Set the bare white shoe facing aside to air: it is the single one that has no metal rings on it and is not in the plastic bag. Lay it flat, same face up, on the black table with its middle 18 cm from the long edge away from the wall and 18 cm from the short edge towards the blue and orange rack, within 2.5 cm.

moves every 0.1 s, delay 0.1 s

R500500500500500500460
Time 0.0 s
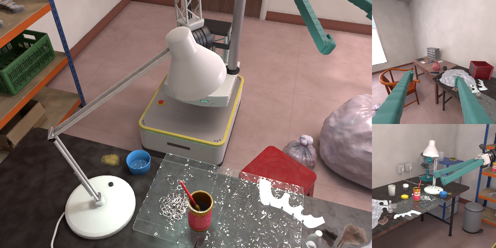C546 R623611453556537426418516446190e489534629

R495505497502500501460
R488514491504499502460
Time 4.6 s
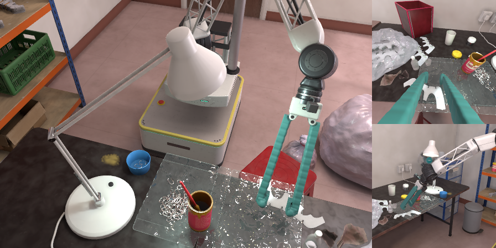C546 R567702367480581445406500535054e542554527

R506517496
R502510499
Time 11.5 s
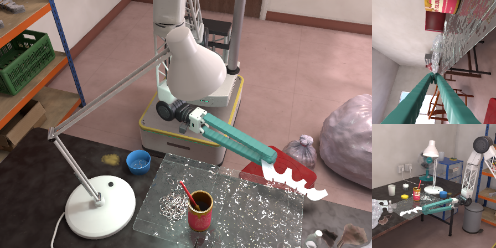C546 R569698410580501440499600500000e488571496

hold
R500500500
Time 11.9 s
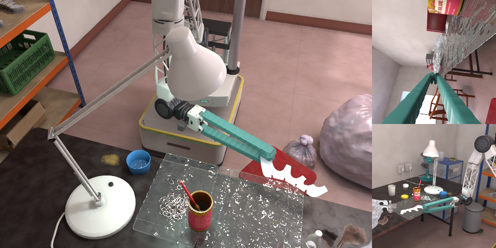C546 R569697410580500440500600500000e488571496

R493490499501501501500
R485480498501502502500
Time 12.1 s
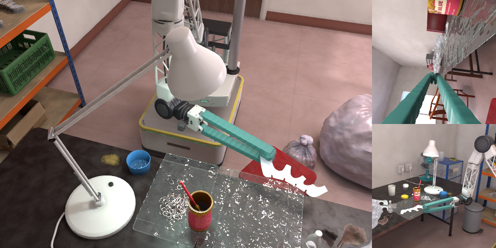C546 R567696410580500440500600500000e488569498

R476472498503504503500
R469469499504505504500
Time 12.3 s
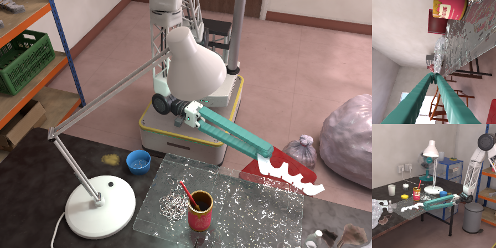C546 R563690409578502438498600502000e486563507

R465468501505505506500
R463471502506506507500
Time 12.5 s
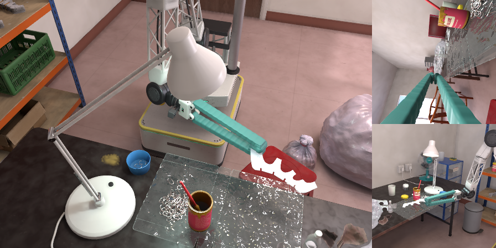C546 R553682410576509435494600506000e485555520

R460473504506506508500
R456475506507506508500
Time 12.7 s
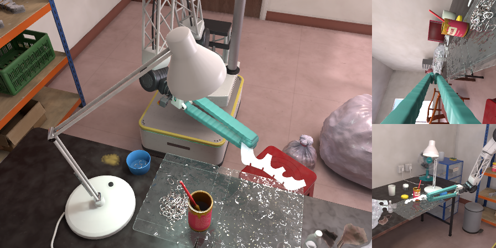C546 R544676411573515433489599510000e485548535

R453477507508506508500
R451479508509507509500
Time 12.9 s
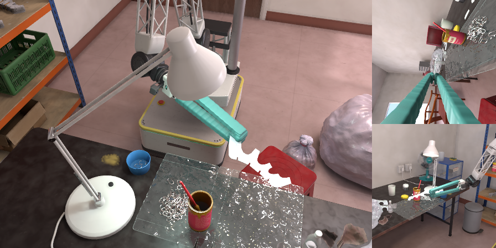C546 R536672412570521432485598515000e486542549

R448482510509507509500
R447484511508506508500
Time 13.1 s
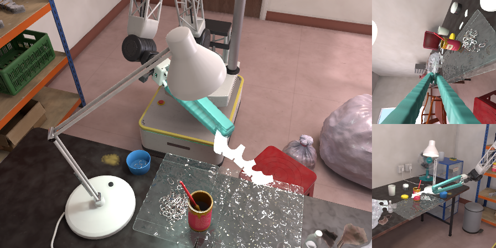C546 R525668414566529431480596522000e488538562

R447487511507506507500
R447490513507506507500
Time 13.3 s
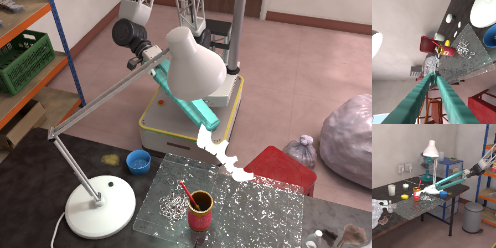C546 R511665417561537430476593528000e489536571

R447492513507506506500
R446494513506506505500
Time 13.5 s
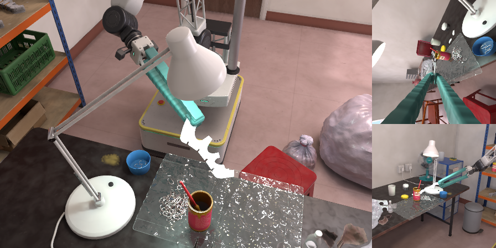C546 R502663419557542429474591533000e490535577

R446496513506506505500
R446497513505506504500
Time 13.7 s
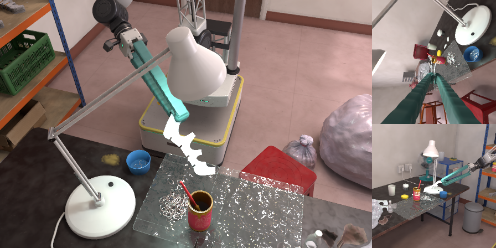C546 R490662422553546429473589537000e490534581

R447499513504506503500
R446500512502506502500
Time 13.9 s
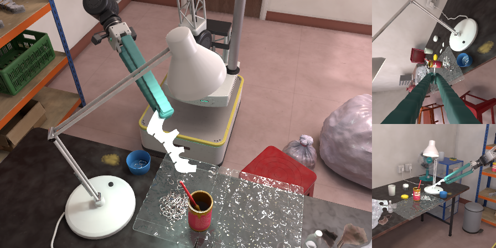C546 R478662425550549428473587540000e489534582

R446502512502506501500
R446504512501506500500
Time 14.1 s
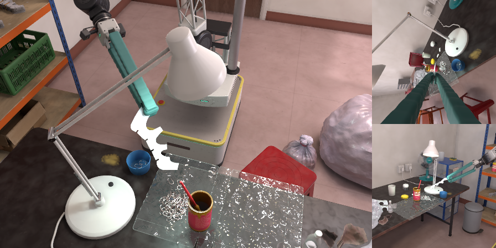C546 R466662427547549427474587542000e486534583

R446505511500507499500
R446507510500507497500
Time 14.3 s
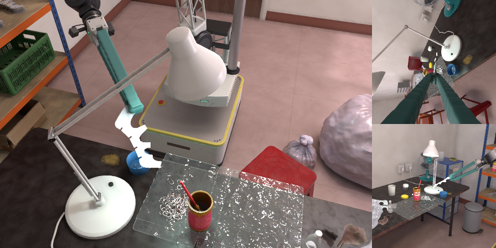C546 R454663430544549424477587543000e482535582

R446508509499508496500
R445510508498508495500
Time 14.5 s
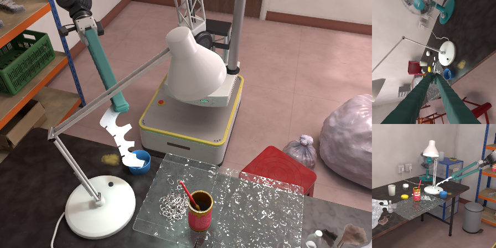C546 R440665432541546421484589544000e477536580

R446511507497508494500
R446514505496509493500
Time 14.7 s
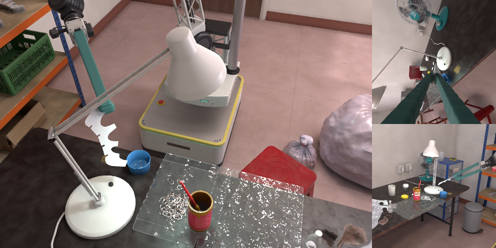C546 R431666433539543419489590543000e469538578

R447516503494510491500
R447518501493510490500
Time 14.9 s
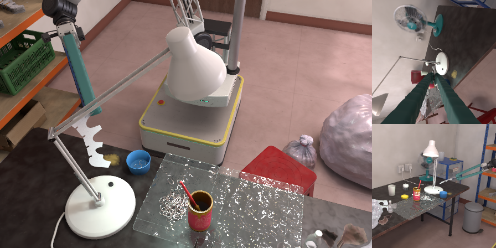C546 R419670434536538415498592540000e459541575

R448521499492510490500
R450524496491510490500
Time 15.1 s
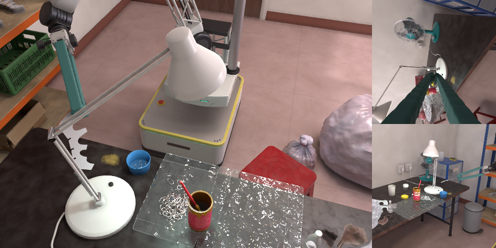C546 R408674434533530411507594535000e447546571

R453528492490511490500
R457532488492511491500
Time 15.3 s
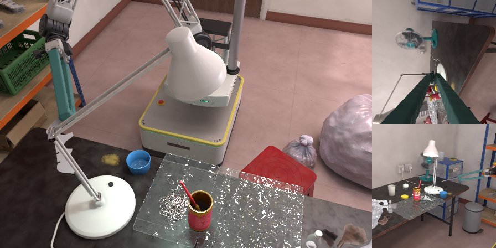C546 R398680432529522407517595527000e434552566

R463535486494511493500
R473536485497510496500
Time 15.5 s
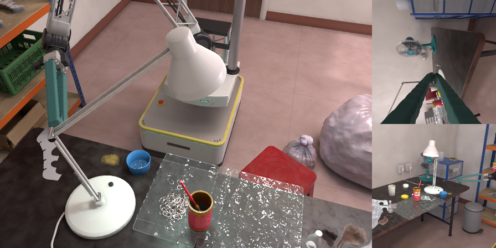C546 R389687429523516404524595522000e423559561

R483532487500508498500
R491527490
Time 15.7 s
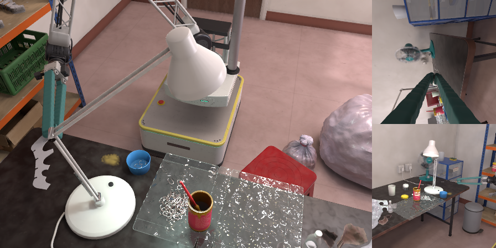C546 R385695426518514403527594519000e417564556

R495521493
R498514495
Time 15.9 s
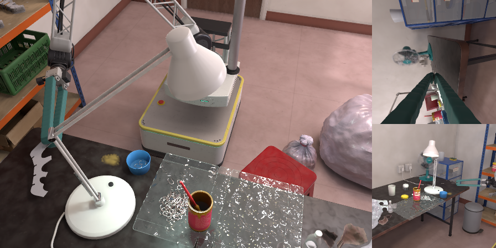C546 R384700425517515403527594519000e414567554

R499508497
R500505498
